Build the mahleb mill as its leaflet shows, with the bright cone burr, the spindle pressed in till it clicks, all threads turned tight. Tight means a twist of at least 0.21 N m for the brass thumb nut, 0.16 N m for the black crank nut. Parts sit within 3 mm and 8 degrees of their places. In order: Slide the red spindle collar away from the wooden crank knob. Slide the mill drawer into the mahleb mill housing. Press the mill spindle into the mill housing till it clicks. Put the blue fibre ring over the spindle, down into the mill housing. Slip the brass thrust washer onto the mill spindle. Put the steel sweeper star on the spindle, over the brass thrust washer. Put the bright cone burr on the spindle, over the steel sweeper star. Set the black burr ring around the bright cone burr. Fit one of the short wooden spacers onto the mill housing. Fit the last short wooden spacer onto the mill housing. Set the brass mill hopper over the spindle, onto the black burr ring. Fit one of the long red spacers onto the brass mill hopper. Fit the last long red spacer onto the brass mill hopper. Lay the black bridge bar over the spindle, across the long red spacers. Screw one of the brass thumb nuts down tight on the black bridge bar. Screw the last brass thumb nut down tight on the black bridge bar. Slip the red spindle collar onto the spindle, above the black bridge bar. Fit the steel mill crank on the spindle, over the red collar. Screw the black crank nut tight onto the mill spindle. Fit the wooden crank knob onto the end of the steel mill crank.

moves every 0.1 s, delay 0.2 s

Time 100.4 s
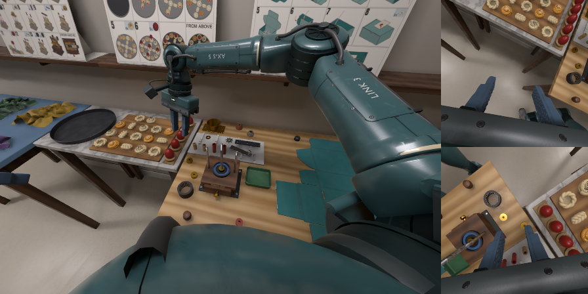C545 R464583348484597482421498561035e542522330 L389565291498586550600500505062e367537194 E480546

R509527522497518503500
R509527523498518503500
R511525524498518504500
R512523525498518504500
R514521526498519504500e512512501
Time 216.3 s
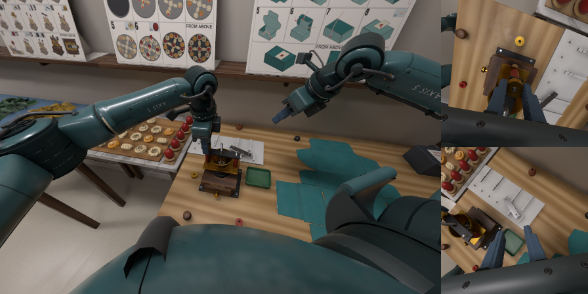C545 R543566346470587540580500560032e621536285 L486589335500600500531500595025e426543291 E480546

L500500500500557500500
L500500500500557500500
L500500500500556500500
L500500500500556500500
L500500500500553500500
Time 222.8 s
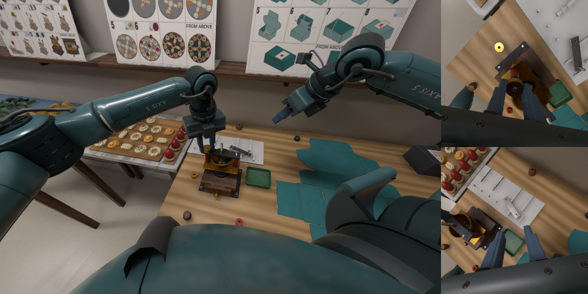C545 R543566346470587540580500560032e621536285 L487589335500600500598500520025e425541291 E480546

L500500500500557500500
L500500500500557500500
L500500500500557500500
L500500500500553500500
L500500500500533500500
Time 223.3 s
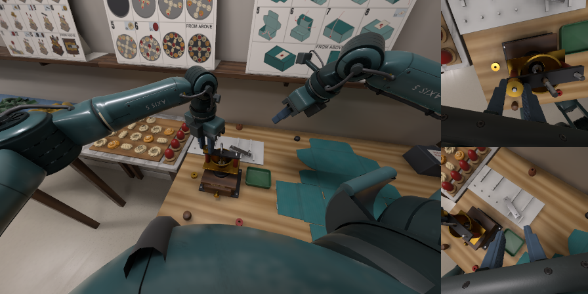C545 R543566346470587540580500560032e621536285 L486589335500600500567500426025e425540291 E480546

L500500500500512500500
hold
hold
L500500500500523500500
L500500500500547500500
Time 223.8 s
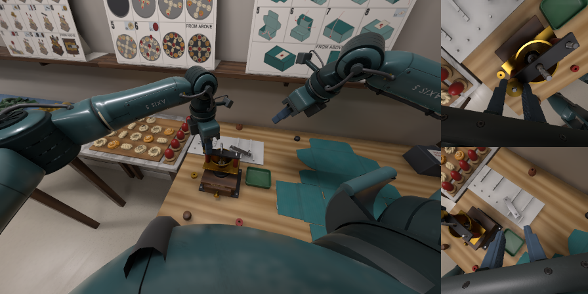C545 R543566346470587540580500560032e621536285 L486590335500600500542500409025e425540291 E480546

L500500500500556500500
L500500500500556500500
L500500500500557500500
L500500500500557500500
L500499500500556500500
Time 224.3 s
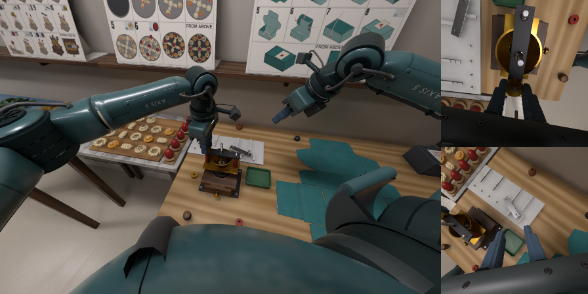C545 R543566346470587540580500560032e621536285 L486590335500600500450500413025e425539291 E480546

L500499500500556500500
L500499500500557500500
L500499500500557500500
L500499500500557500500
L500499500500556500500
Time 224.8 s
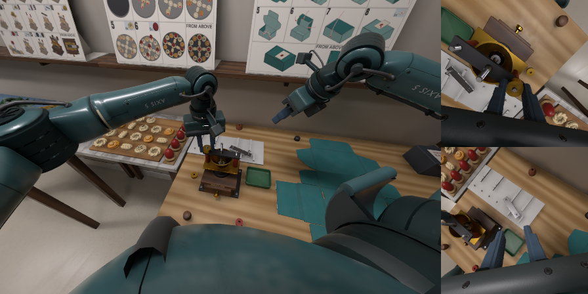C545 R543566346470587540580500560032e621536285 L486590335500600500400500499025e425538291 E480546

L500499500500556500500
L500499500500547500510
L500499500500509500508
L500499500500469500500
L500500500500449500500e499504500
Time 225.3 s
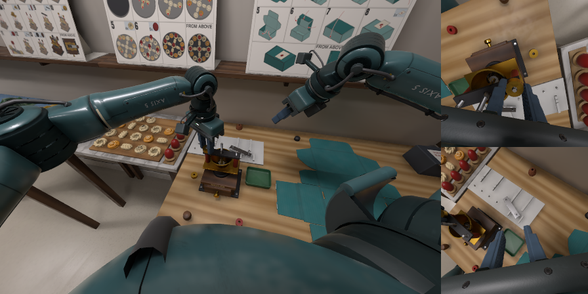C545 R543566346470587540580500560032e621536285 L486589335500600500427500568033e425538291 E480546

L500501500500445500500
L500501499500444500500
L500500500500443500500
L500500500500443500500
L500500500500444499500
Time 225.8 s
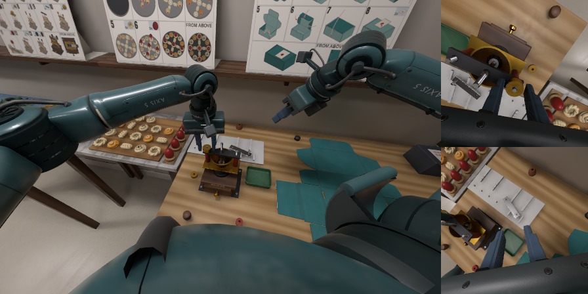C545 R543565346470587540580500560032e621536285 L486589335500600500403500476033e425538291 E480546

L500500500500444499500
L500500500500443500500
L500500500499443500500
L500500500500444500500e501504500
L500500500500444500500
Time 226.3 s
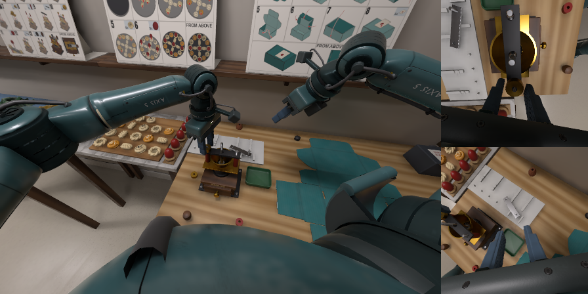C545 R543566346470587540580500560032e621536285 L486589335500600500472500404033e425538291 E480546

L500500500500443500500
L500500500500443500500
L500500500500444500500
L500500500500444500500
L500500500500443500500
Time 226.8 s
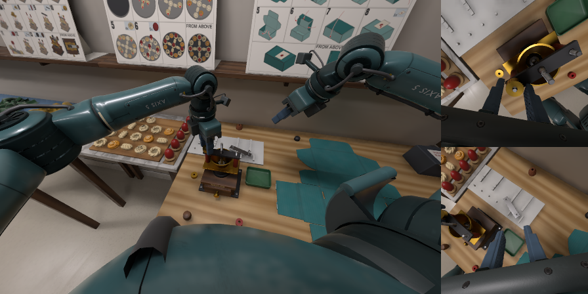C545 R543566346470587540580500560032e621536285 L486589335500600500569500428033e425540291 E480546

L500500500500443500500
L500500500500444500500
L500500500500444500500e501507500
L500500500500443500500
L500500500500443500500
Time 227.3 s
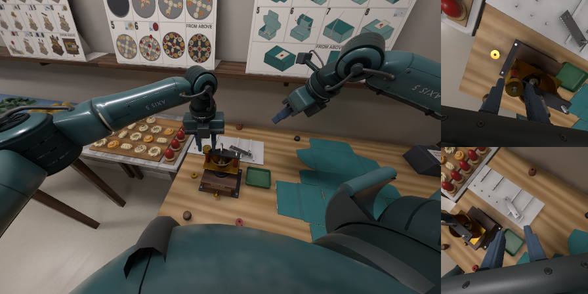C545 R543566346470587540580500560032e621536285 L486589335500600500597500523033e425542291 E480546

L500500500500444500500
L500500500500444500500
L500500500500443500500
L500500500500443500500
L500500500500451500482
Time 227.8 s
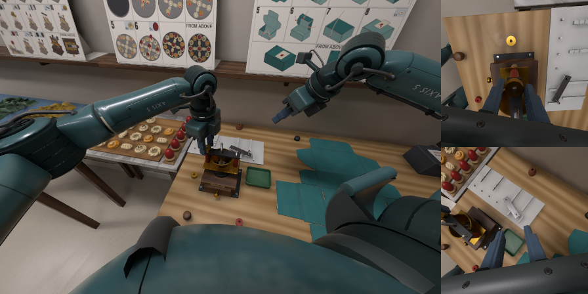C545 R543566346470587540580500560032e621536285 L486589335500600500529500596033e425543291 E480546

L500500500500489500500
L500500500500530500500
L500500500500551500500
L500500500500555500500
L500500500500555500500
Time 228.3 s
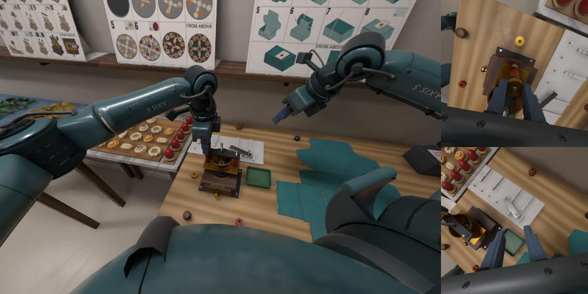C545 R543566346470587540580500560032e621536285 L486589335500600500530500596025e425543291 E480546

L500500500500555500500
L500500500500555500500
L500500500500555500500
L500500500500555500500
L500500500500555500500
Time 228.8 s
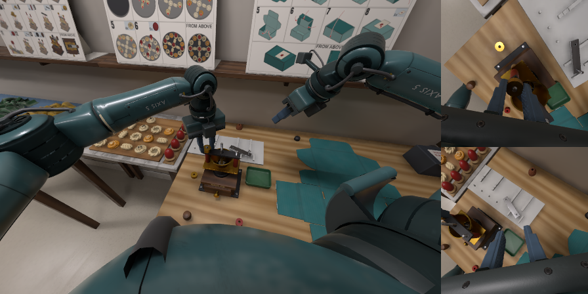C545 R543566346470587540580500560032e621536285 L486589335500600500597500525025e425541291 E480546

L500500500501554500500
L500500500501554500500
L500500500500555500500
L500500500500555500500
L500500500500555500500
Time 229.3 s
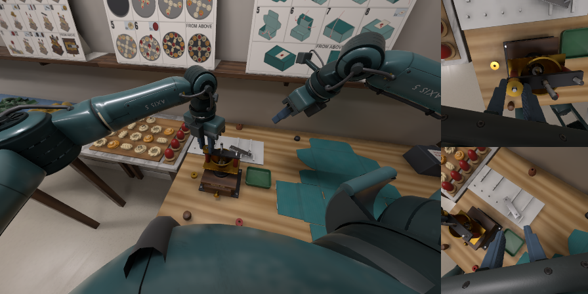C545 R543566346470587540580500560032e621536285 L486589335500600500573500432025e425540291 E480546

L500500500501555500500
L500500500501555500500
L500500500500551500500
L500500500500532500500
L500500500501512500500
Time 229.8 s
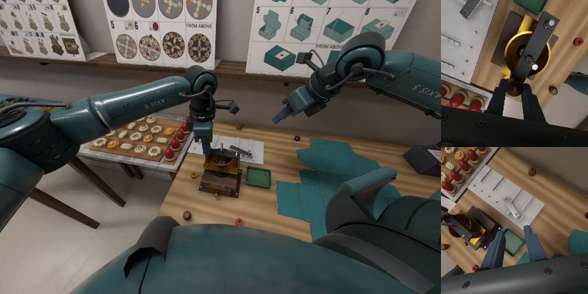C545 R543566346470587540580500560032e621536285 L486589335500600500483500401025e425539291 E480546

hold
L500500500500501500500
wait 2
L500500500500523500500
L500500500500546500500
L500500500500555500500
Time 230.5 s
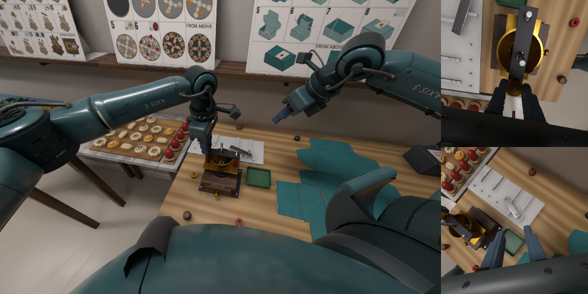C545 R543566346470587540580500560032e621536285 L486589335500600500470500405025e425539291 E480546

L500500500500556500500
L500500500500557500500
L500500500500553500500
L500500500500534500500
L500500500500513500500
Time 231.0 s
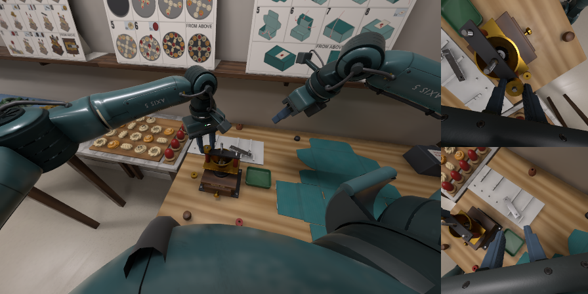C545 R543566346470587540580500560032e621536285 L486589335500600500404500472027e425538291 E480546

hold
hold
L500500500500502500512
hold
hold
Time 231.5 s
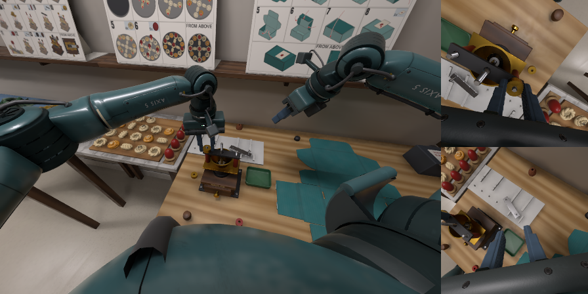C545 R543566346470587540580500560032e621536285 L486589335500600500400500490026e425538291 E480546

hold
L499493500500499500500
L499482499500498500500
L498477499499494500500
L496481499497488499500
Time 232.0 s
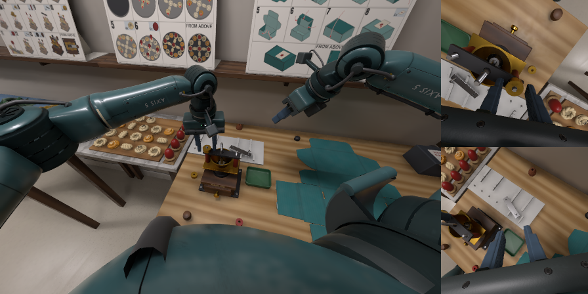C545 R543566346470587540580500560032e621536285 L486587335500600500400500491037e425537291 E480546

L493489498496483499503
L490495498495482498500
L487498498495482498500
L486500498496481498500
L487501498496481497500
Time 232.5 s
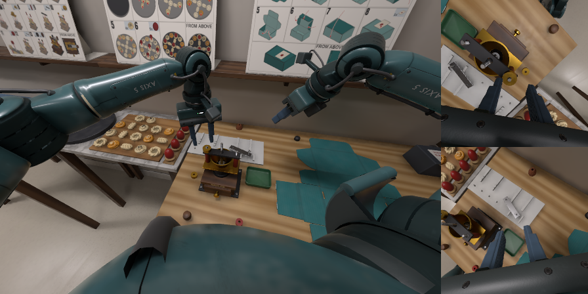C545 R543566346470587540580500560032e621536285 L483580334503600494406501466040e422535291 E480546

L487501498496482497500
L487502498496482497500
L489505498497482497500
L490508498497482497500
L491509499497482496500
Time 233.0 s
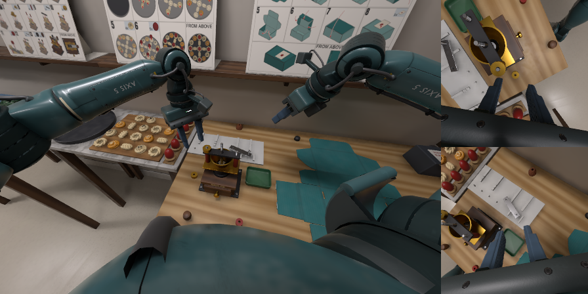C545 R543566346470587540580500560032e621536285 L476581333511599489423502436040e414537288 E480546

L492511500498482495500e485515493
L494514499498482495500
L495516500499482495500
L496517501499482496500
L497518500499482495500
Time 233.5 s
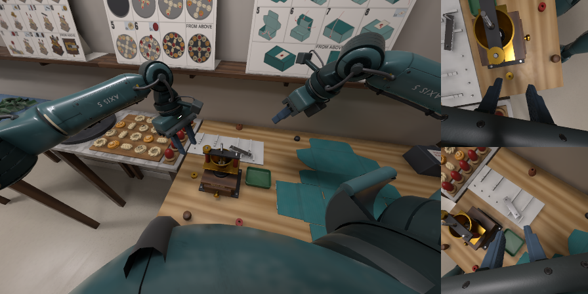C545 R543566346470587540580500560032e621536285 L472587333523597491449503414040e406545284 E480546

L497518500500482495500
L496518501500482495500
L497518501499482495500
L497517501499482495500
L497517501500482495500
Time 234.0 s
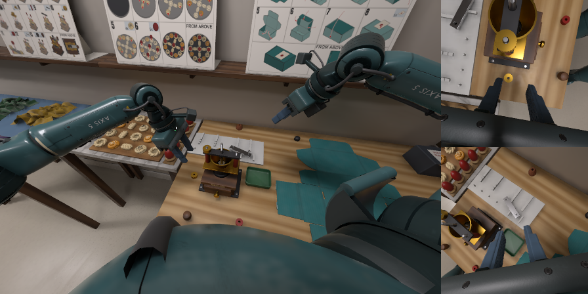C545 R543566346470587540580500560032e621536285 L470597333533594499481506402040e399552279 E480546

L496518501500482495500
L496518501499482494500
L496517502499482494500
L496517502500482495500
L496518501500483495500
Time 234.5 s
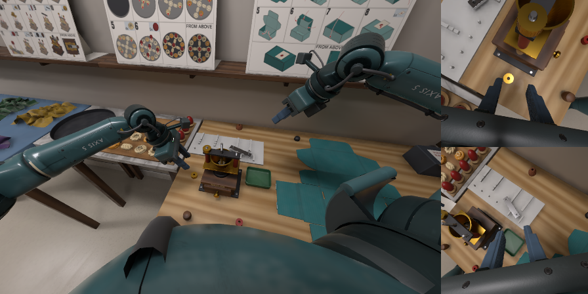C545 R543566346470587540580500560032e621536285 L468607334540591510515504401040e393560272 E480546

L495518501500483495500
L496516501499484496500
L497513501499487497500
L498509501500491497500
L498507500500495498500
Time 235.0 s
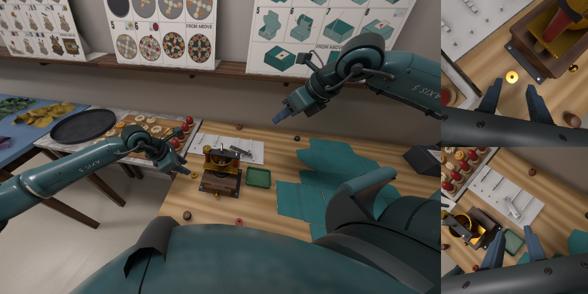C545 R543566346470587540580500560032e621536285 L465615335542588523545501411040e390566267 E480546

L499504500500497499500
L500502500
hold
hold
L504510503500499500500
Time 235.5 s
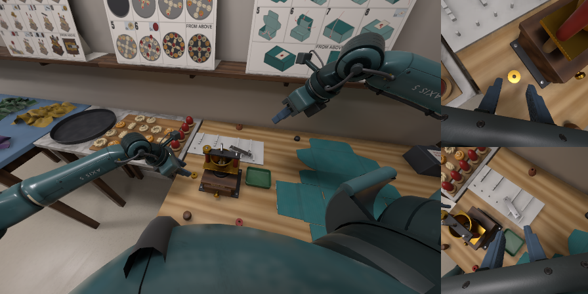C545 R543566346470587540580500560032e621536285 L465618335543586526552500414040e390567265 E480546

L508520505
L511524506500499501500
L510521507
L509518505
L507514504
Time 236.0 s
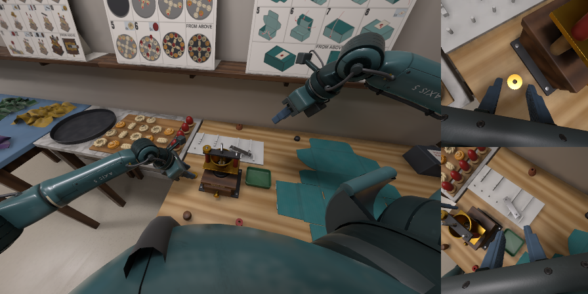C545 R543566346470587540580500560032e621536285 L469627337542587526553500415040e395571267 E480546

L504508502
hold
hold
hold
L500500500500500500460
hold
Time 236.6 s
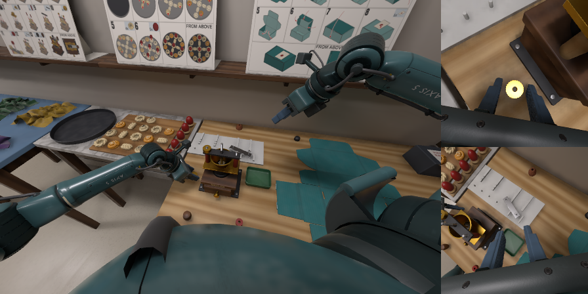C545 R543566346470587540580500560032e621536285 L471631338542587527553501415040e397573268 E480546

hold
hold
hold
hold
hold
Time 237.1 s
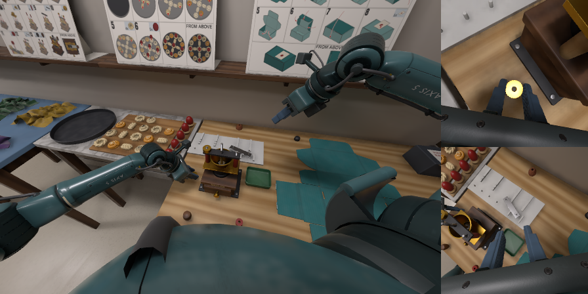C545 R543566346470587540580500560032e621536285 L471631338542587527553501415026e397573268 E480546

L499489500
L498478498500498500500
L494469490500493500500
L490466481500487500500
L492464477500483500500
L499463477500482500500
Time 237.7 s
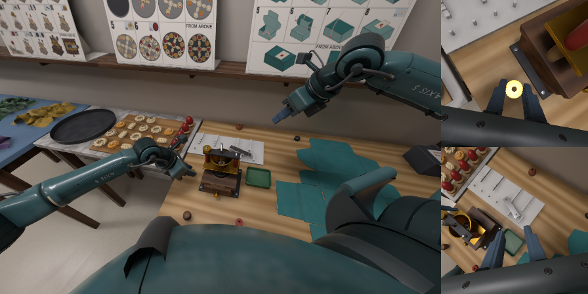C545 R543566346470587540580500560032e621536285 L468619334539587531561501421026e391569266 E480546

L513463478499483500500
L525463480499484500500
L532464481500484500500
L534465482500484500500
L535466484500485500500
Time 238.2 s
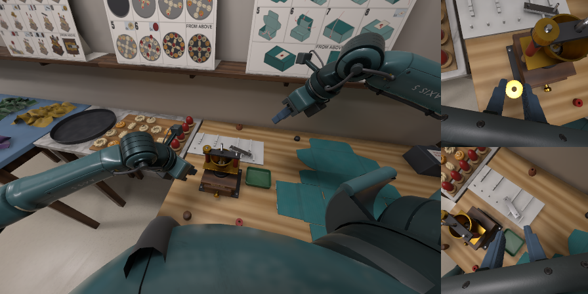C545 R543566346470587540580500560032e621536285 L476599323527587542583501444026e393564270 E480546

L536467486500484500500e541483534
L539472494500483500500
L541479503500482500500
L541487512500482500500
L539494517500483499500e549479517
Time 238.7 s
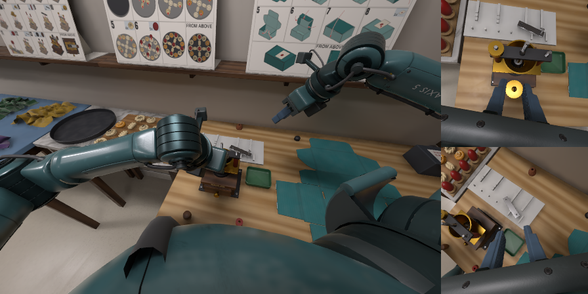C545 R543566346470587540580500560032e621536285 L496583318513587548596501472026e417556287 E480546

L531497516500487499500e536479511
L521498512500491499500e527481507
L510500506
L503499502500499500500
hold
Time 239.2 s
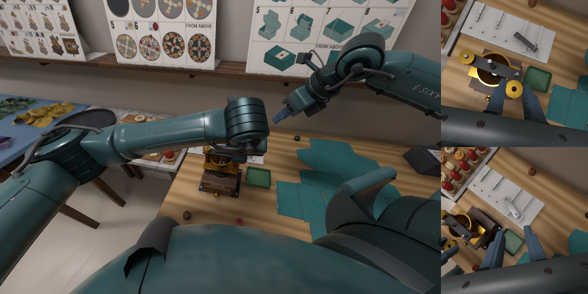C545 R543566346470587540580500560032e621536285 L511581325503587550600500493026e435547292 E480546

L500500500
L500501502
L501502509
L501503516
L501505516
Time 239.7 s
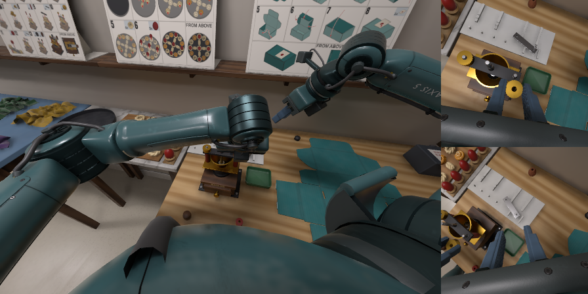C545 R543566346470587540580500560032e621536285 L511581326503587550600500493026e435547293 E480546

L501506511
L501508505
L500509502
L500510500
L500509500
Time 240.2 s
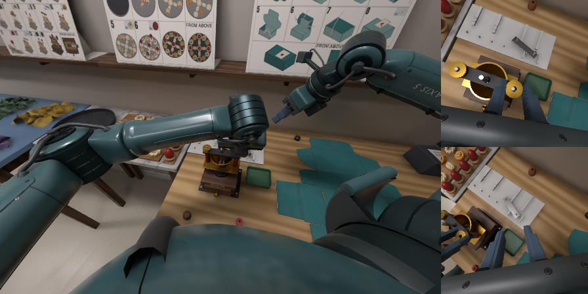C545 R543566346470587540580500560032e621536285 L511585331503587550600501493026e436549292 E480546

L500506500
hold
hold
L500502500500500500500
L500501501500500500515
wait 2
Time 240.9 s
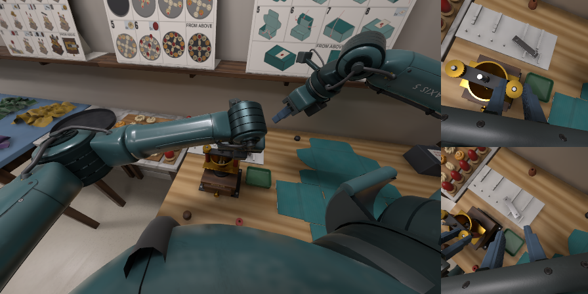C545 R543566346470587540580500560032e621536285 L511586331503586550600501493026e436549292 E480546

hold
hold
L500499499498500500500
L500500499494500500500
L500501500490500500500
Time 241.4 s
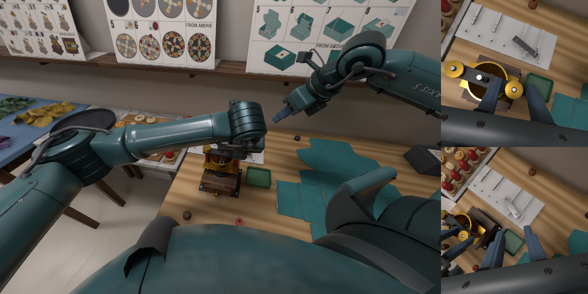C545 R543566346470587540580500560032e621536285 L511587331503587549600501493041e436549292 E480546

L500502500487500501500
L500501500485500501500
L500501499484500501500
L500501498484500501500e511493501
L500501499484500501500e510488501
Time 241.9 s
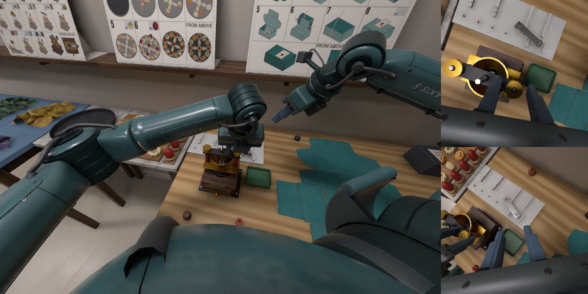C545 R543566346470587540580500560032e621536285 L511587331502596527600500493041e440549293 E480546

L500501499485500501500e512484502
L500501499488500501500e509486501
L500500500492500501500
L500499500495500500500
L500500500497500500500
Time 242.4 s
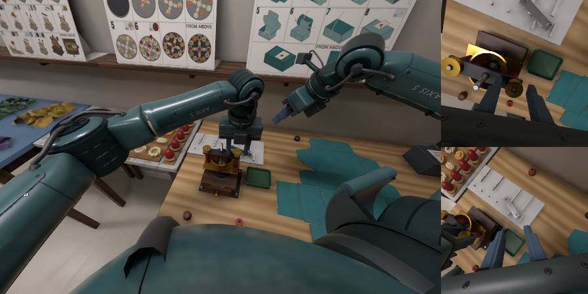C545 R543566346470587540580500560032e621536285 L511588330500600503600500493041e445543293 E480546

hold
L500500500
hold
L500500500500500500493
L500500499
L500501498500500500463
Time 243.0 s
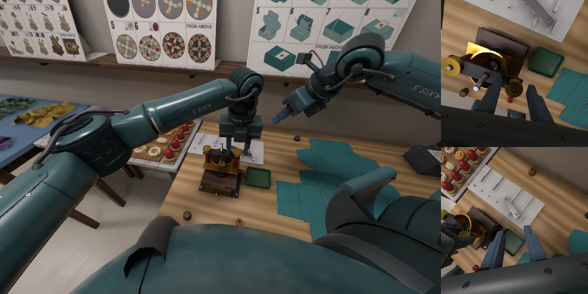C545 R543566346470587540580500560032e621536285 L511588330500600500600500493037e446543293 E480546

hold
L500500499
hold
hold
L500502499
L500503499
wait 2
L500503499500522500504
